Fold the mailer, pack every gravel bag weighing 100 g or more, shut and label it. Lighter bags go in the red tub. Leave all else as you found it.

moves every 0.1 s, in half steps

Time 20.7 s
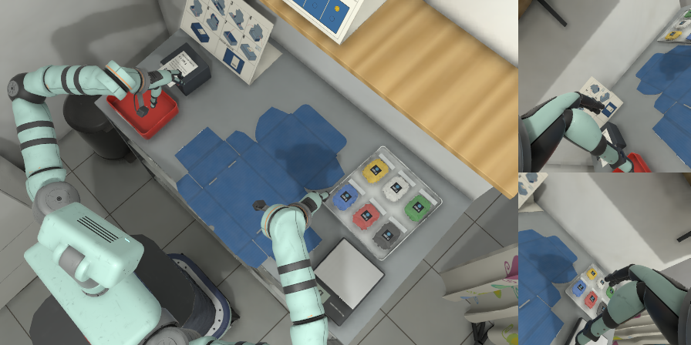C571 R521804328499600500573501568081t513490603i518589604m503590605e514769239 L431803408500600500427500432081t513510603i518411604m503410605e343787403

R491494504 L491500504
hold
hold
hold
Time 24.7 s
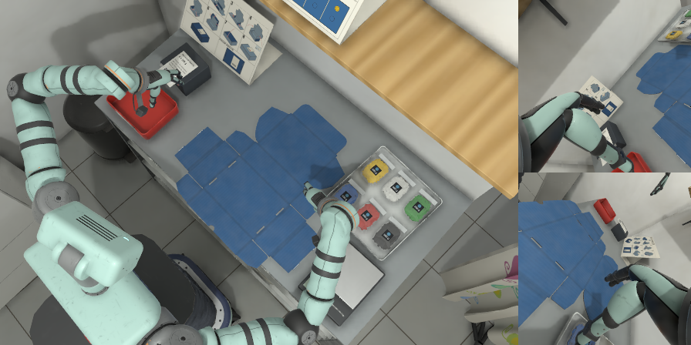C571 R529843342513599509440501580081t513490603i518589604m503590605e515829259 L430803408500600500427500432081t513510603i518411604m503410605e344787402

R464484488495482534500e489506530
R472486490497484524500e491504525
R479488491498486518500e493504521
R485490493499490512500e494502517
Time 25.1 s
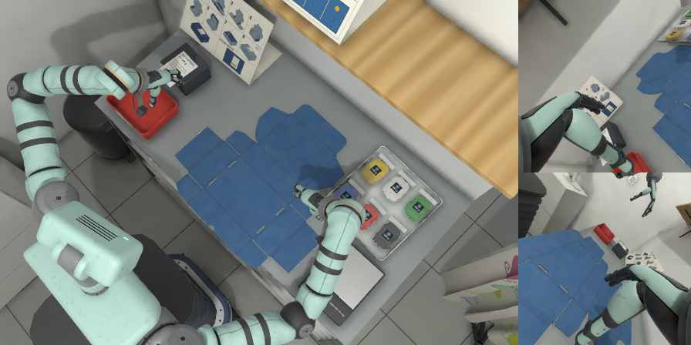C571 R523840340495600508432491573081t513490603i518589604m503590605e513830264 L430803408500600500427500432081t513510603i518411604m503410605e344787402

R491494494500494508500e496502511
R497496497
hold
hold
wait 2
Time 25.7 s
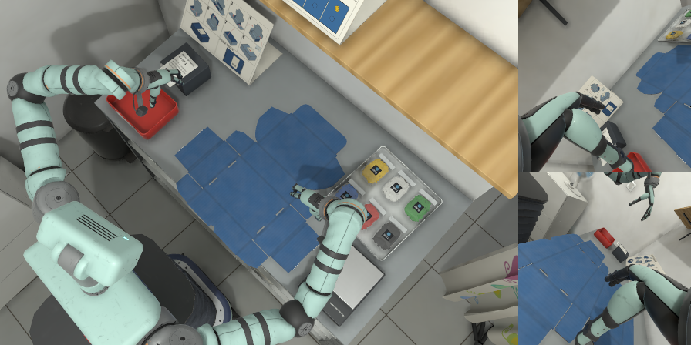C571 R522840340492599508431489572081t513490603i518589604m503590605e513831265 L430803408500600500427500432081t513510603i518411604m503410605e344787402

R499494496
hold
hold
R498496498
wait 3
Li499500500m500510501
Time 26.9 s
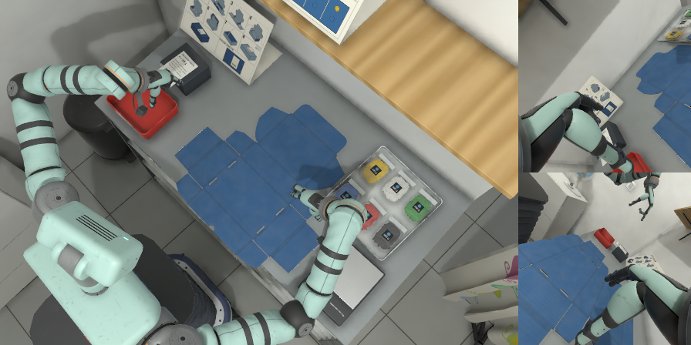C571 R522840340493599508431489572081t513490603i518589604m503590605e513830264 L430803408500600500427500432062t513510603i514411604m505461574e344787402

hold
Lm500502494
Lm500501496
hold
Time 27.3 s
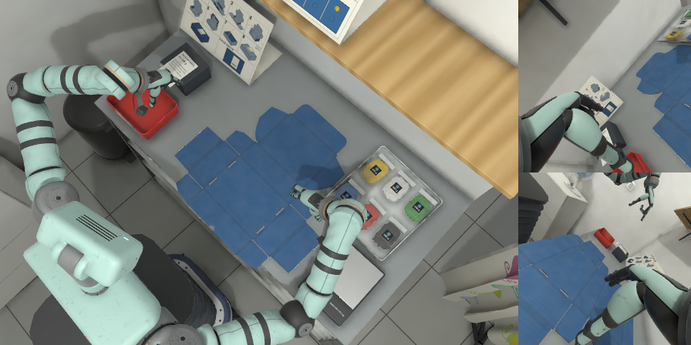C571 R522840340493599508431489572081t513490603i518589604m503590605e513830264 L430803408500600500427500432060t513511603i513412604m505464563e344787402

Ri499500500m500490501
Ri497500500m500463490
Ri496500500m501450470
Ri496500500m502461461
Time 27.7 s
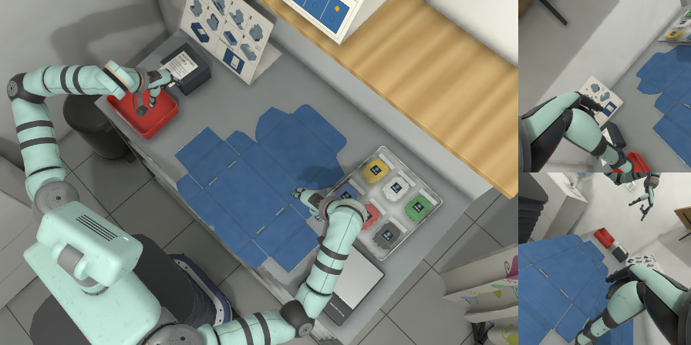C571 R522840340493599508431489572065t513490603i515589604m504546588e513830264 L430803408500600500427500432060t513511603i513412604m505464562e344787402

Rm502481469
hold
Rm500498494
Rm500500496
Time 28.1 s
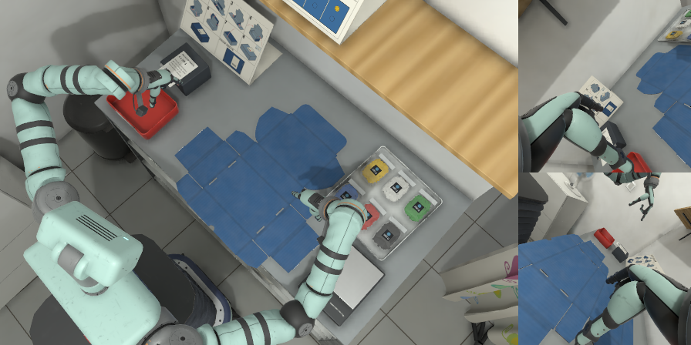C571 R522840340493599508431489572060t513489603i513588604m505536565e513830264 L430803408500600500427500432060t513511603i513412604m505464562e344787402

R500502498t500505501i500495501 L505504497500508498500t500495501i500505501
R502510502502500502500t500509500i500490496 L517520496501522496500t500491500i500510496
R503516505503500503500t500511496i500488492 L526532495499532496500t500489496i500512492
R505516507503500503500t500513489i500490489 L529536496499536494500t500487489i500510489
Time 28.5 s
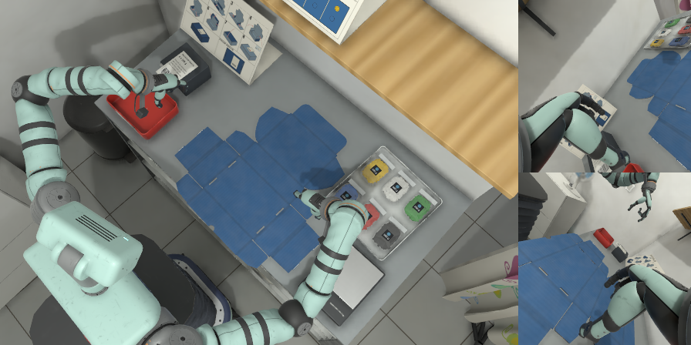C571 R522842340491599509431488572046t513498604i513576603m505537563e512832265 L433808408502600500418501443046t513502604i513424603m505464562e344791403

R505516507503500503500t500512487i500492488 L529538496499536494500t500488487i500508488
R505518505505500503500i500497494 L528536494499536494500i500503494
R505518503i500497496 L528536494501536494500i500503496
R503518503503500503500t500501500i500499499 L530536494501536494500t500499500i500501499
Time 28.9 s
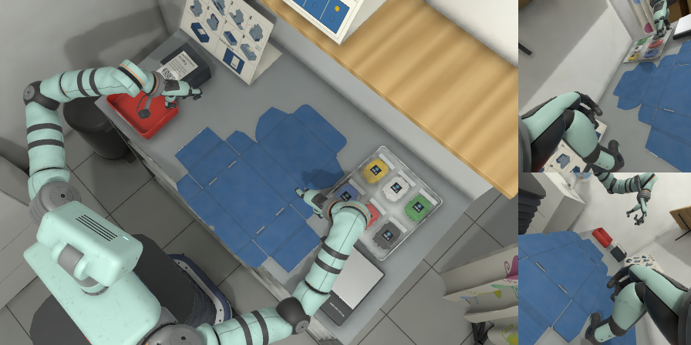C571 R524847343489599512432484571030t513510591i513569592m505537563e510834266 L441818407506600498404505472030t513490591i513431592m505464562e347801404

R503518505503500503500t500507500i501492498m500500498 L529536496499536494500t500493500i501508498m500500498
R503518505t500501500i500499500m499500500 L529538496499536494500t500499500i500501500m500499500
R502518502502500500500t500500499m500500501 L530538494499536494500t500500499e535558499
R502518502504500501500m500500501 L528536494501536494500m500500501
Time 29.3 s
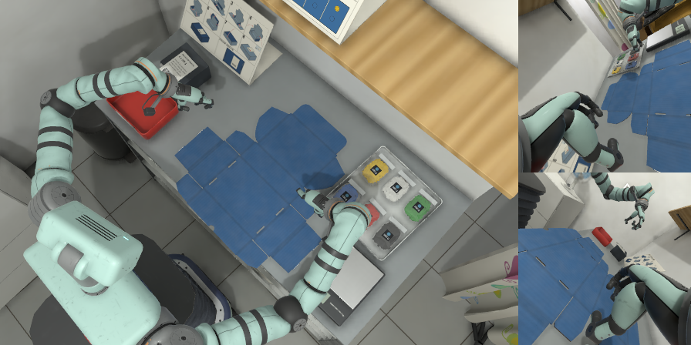C571 R525852344487598514432481571027t513512591i513567591m505537563e509836267 L448827406510599495400510499028t513488591i513433591m505463562e353812405

R502518500 L528536496501536494500
R500520498 L529536496499536494500
R500520498500500502500 L530536494499536494500
R500520500 L530536494501536494500
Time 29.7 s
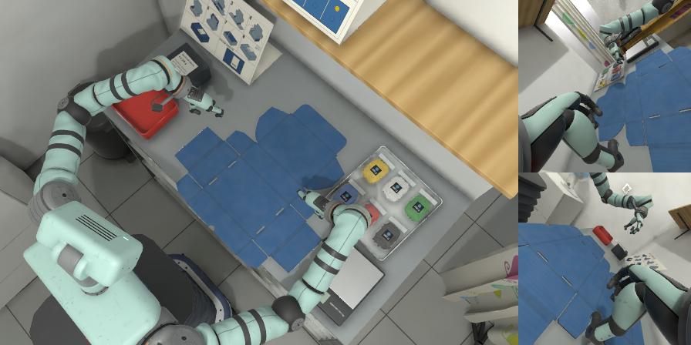C571 R525857344486598514432480571028t513511591i513567591m505537563e507838268 L455835406512599492405514527029t513489591i513433591m505463562e361822403

R500518500502500500500 L529536496501536494500
R498518498 L529536496501536494500
R498518498 L529536496501536494500
R498520498 L530540494501536494500
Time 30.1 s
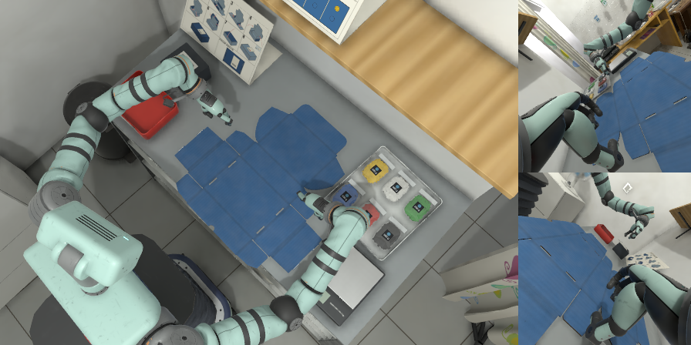C571 R525862345486598515432479570028t513511591i513567591m505537563e506840268 L462844405514598488417518553029t513489591i513433591m505463562e371827401

R498520498 L528550496501536494500
R498520498 L528566496501534494500
R498518498 L522580494501526496500
R498518498 L511592496500514498500
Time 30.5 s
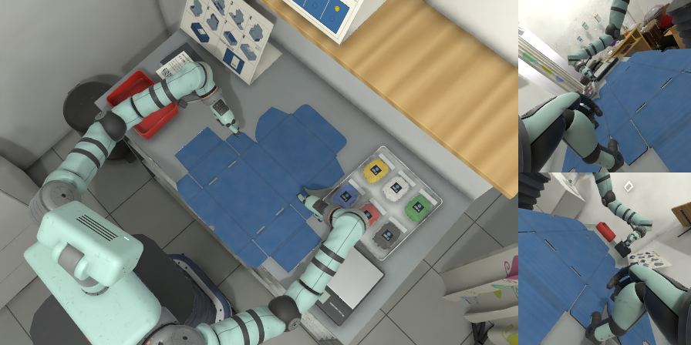C571 R525867345486598515432479570028t513511591i513567591m505537563e505842268 L468861404514598484432521570029t513489591i513433591m505463562e383833397

R498514498 L502578498
L498538498
hold
hold
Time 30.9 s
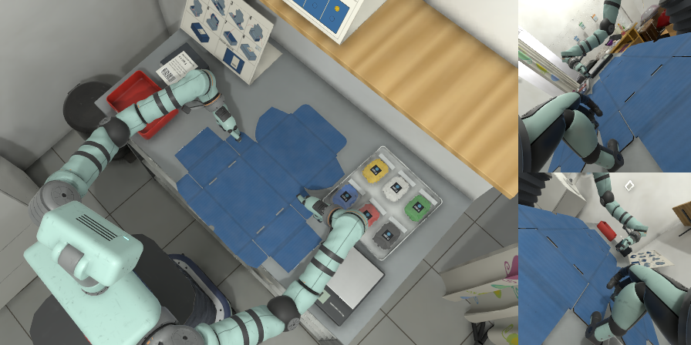C571 R525869345486598515432479570028t513511591i513567591m505537563e504843268 L468869404514598485432521570029t513489591i513433591m505463562e384837394

R498498498
hold
hold
L497494497
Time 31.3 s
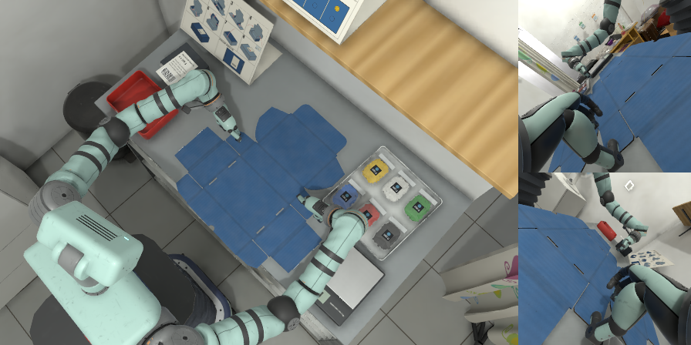C571 R525869345486598515432479570028t513511591i513567591m505537563e504843268 L468869404514598485432521570029t513489591i513433591m505463562e384837394

hold
L498494498
hold
hold
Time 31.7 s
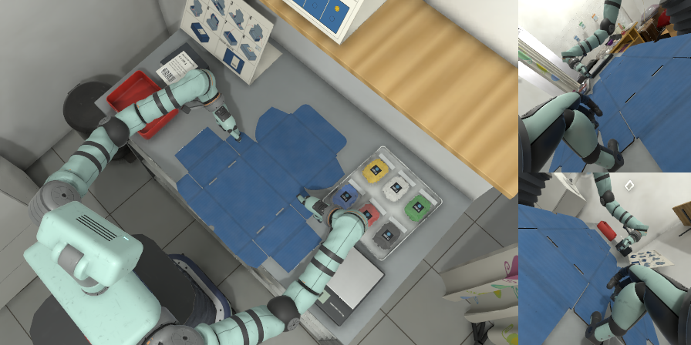C571 R525869345486598515432479570028t513511591i513567591m505537563e504843268 L468868404514598485432521570029t513489591i513433591m505463562e384837395

R500512502 L502514498
R501528504 L506530499
R501532506500502500500 L506532501502502498500
R499526504 L504528501
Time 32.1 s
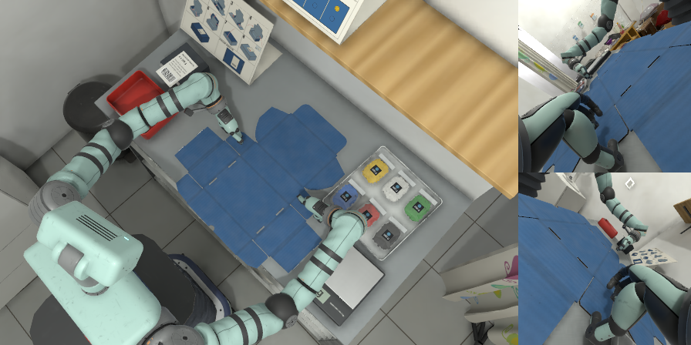C571 R526875346485598515433479571028t513511591i513567591m505537563e503844270 L469875405515598485433521571029t513489591i513433591m505463562e386839393

R500518500 L500522498
R498514498 L498514498
L498506498
hold
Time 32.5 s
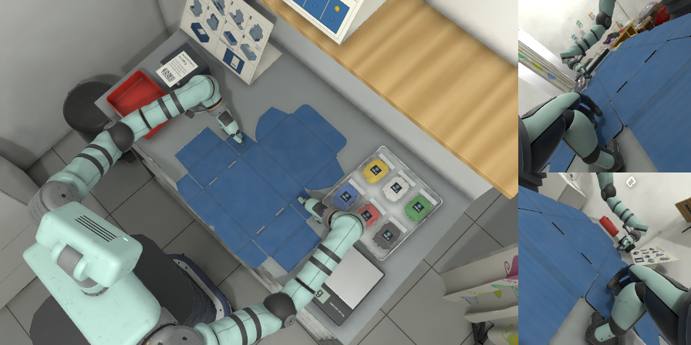C571 R526878346486598515433479571028t513511591i513567591m505537563e502844270 L469877405515598486433520571028t512489590i513433591m505463562e387840392

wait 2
R498500500
L498506498
R498502500
hold
Lt501501500
hold
L500504498
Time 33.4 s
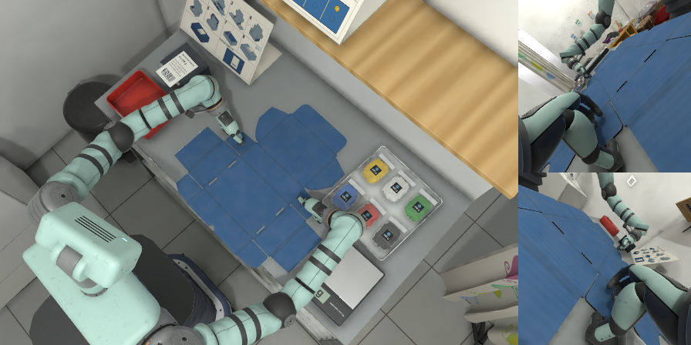C571 R526878346486598515433480571028t513511591i513567591m505537563e502844271 L469877405514598486433520571028t513488590i513433591m505463562e387840392

R495500503 L503504495
R493500505 L506504493
R490500508 L506504489
R490500508 L509504486
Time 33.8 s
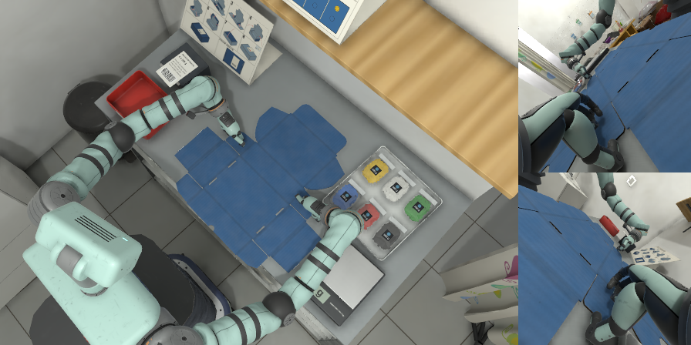C571 R524878347486598515433480571029t513511591i513567591m505537563e502844271 L470877404514598486433520571029t513489590i513433591m505463562e388840392

R493498505 L506502489498500500500
R495494503500500500500 L504500493500500502500
R495480503491500492500t500502499 L504484491507500508500
R493462505483500484500t500503499e505486513 L506466489515500516500t500498500
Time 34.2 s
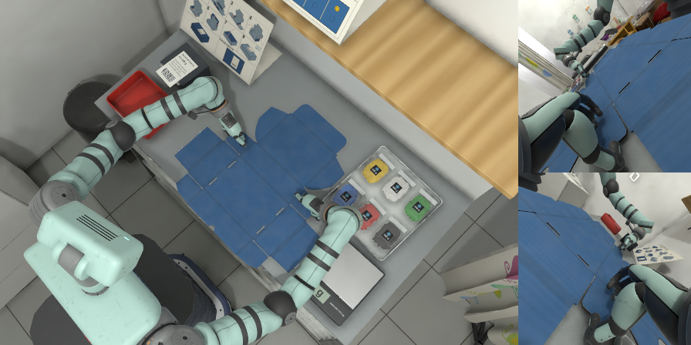C571 R524875348491599510432486572030t514509591i513567591m505537563e502844271 L471875403509599490432514572031t514491591i513433591m505463562e388839392

R488458508478500479500 L509458486522500521500
R483466511474500476500 L510466484526500524500t499497499
R481470514475500474500t499503498 L514470481526502524500t499496499
R477472520476498476500 L520472476524502524500t499496498
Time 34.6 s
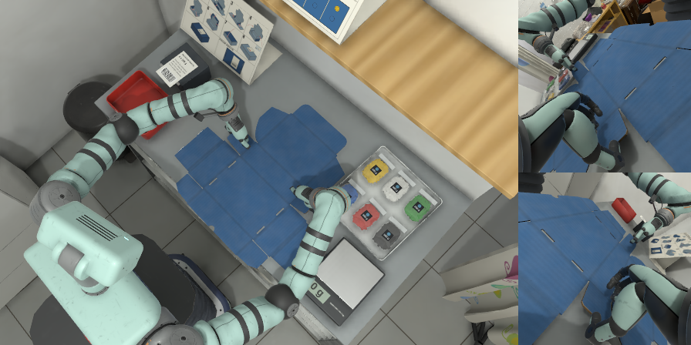C571 R522869350509599491432513572029t513510591i513567591m505537563e504839275 L473869401492599510432487572031t514491591i513433591m505463562e393831394

R470472526481498482500t499503498 L527472469519500518500
R464472533488500489500 L533472462512500511500t499495498
R463478537501500504500 L536478459498500498500
R466486536515500516500 L537486461483500486500
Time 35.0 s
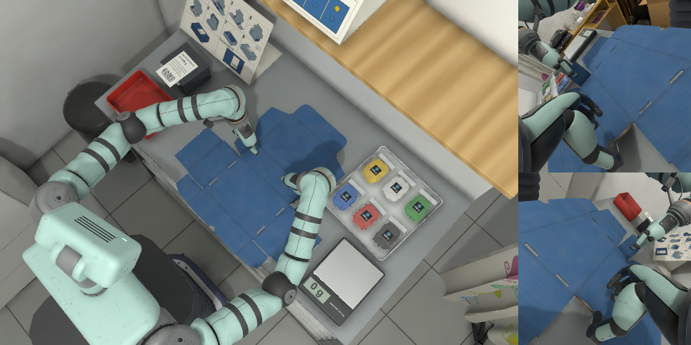C571 R515862357513598487432518571027t512513590i513567591m505537563e503833283 L479862394488598514432482571028t512488590i513433591m505463562e400826393

R471494529524500524500 L532496468474500478500t500496499
R476500524527500526500t501500500 L524504474473500476500t500498499
R479504520527500526500 L519508480473500474500
R482508519527500526500t501497501 L516510481471500473500t500502501
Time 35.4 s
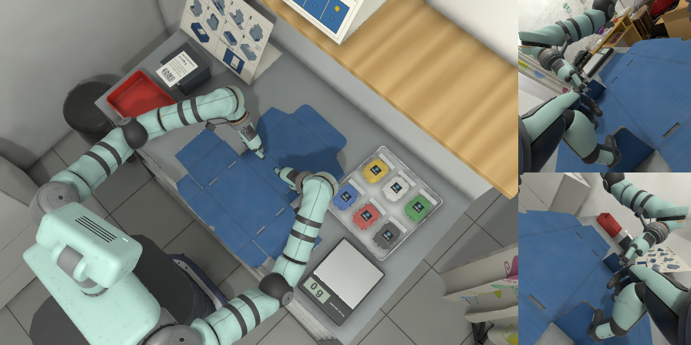C571 R509861363495600506431492572024t512515589i513567591m505537563e500838283 L485862388506600495431508572024t513485589i513433591m505463562e400831391

R484516517529500529500 L516516483471500473500t500504501
R484518515529500529500t501496501 L516516483473500472500t500504501
R484522509527500526500t501497500 L510522482473500472500
R485530505527500524500 L505530487473500474500t500503501
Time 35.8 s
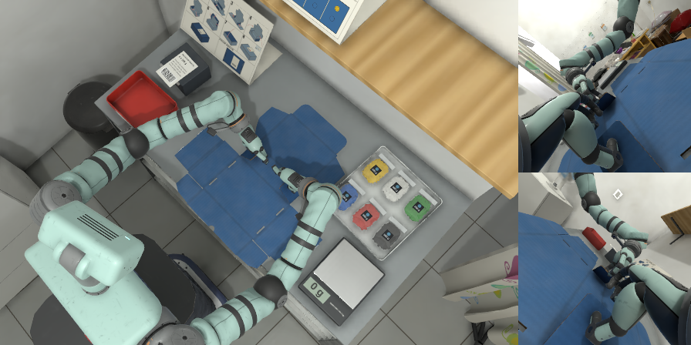C571 R506867367474593526436464567029t513511591i513567591m505537563e496844281 L489867384525593474436537568028t513488590i513433591m505463562e398840387

R489538504527500524500 L504536491473498474500
R495538503526500524500t500499500 L504538493476498476500
R498522502515502516500 L501524494485500486500t501501500
R501500496503502503500 L496502499497500497500
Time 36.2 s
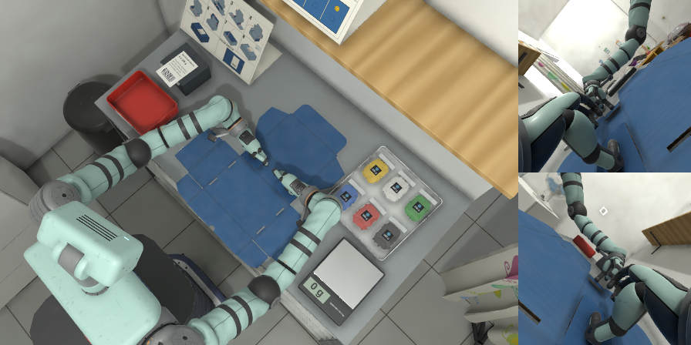C571 R505872368462584539442446561029t514510591i513567591m505537563e492849282 L490872383538584461442554561029t513490591i513433591m505463562e399846381

R512466482492500490500t499500500 L483470513509500508500
R528438467481500482500 L469438530519500516500
R536434457478500479500 L459434538522500521500
R537444451476500478500t500501500 L453446537522500523500t500499500
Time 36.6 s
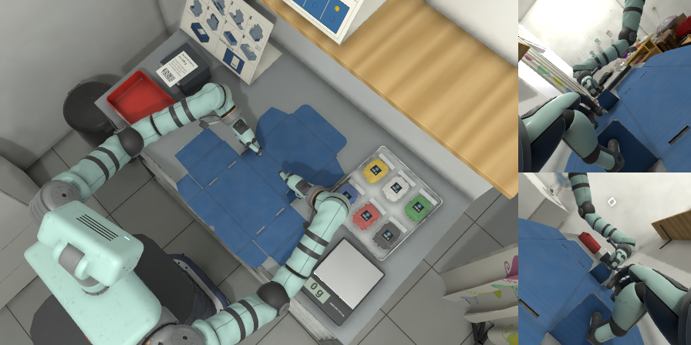C571 R512862360475593527436463567029t513510591i513567591m505537563e498846277 L483862390526593473436537567030t513490591i513433591m505463562e394841388

R523458440480500481500 L442458524520502521500
R504470427483498484500e523502452 L427468507517502516500
R484484415488498489500e512522437 L415482486510500510500
R468496409493500496500 L408496470505500507500
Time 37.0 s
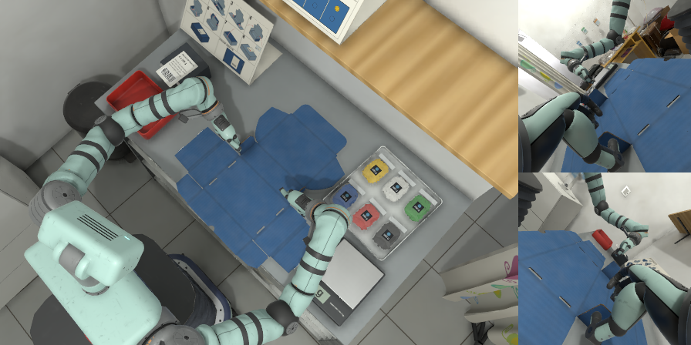C571 R513857346485597517433477571029t513511591i513567591m505537563e503846265 L469857392517597484433523570029t513489591i513433591m505463562e381838395

R456506411496500499500 L408504460503502505500
R449512415498498500500 L412510452
R446514419 L418516445e421526487
R443518422e473534427 L421518442e425526480
